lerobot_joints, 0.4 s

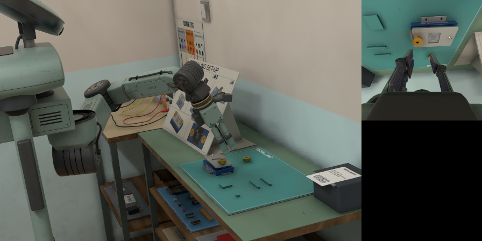R joints -73 99 69 127 -89 -91 126, 672 58 94, 39 5 -92, 2 100 6, 40. Torso joints 574. Camera 111 -1446 638, 26 92 -27, 95 -30 -11
{"j1.pos": -72.6, "j2.pos": 98.6, "j3.pos": 68.8, "j4.pos": 127.4, "j5.pos": -89.0, "j6.pos": -90.8, "j7.pos": 125.9, "grip.pos": 33, "t1.pos": 573.7}

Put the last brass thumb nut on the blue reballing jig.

{"j1.pos": -75.9, "j2.pos": 90.6, "j3.pos": 69.5, "j4.pos": 136.3, "j5.pos": -65.7, "j6.pos": -87.1, "j7.pos": 79.1, "grip.pos": 33, "t1.pos": 573.8}
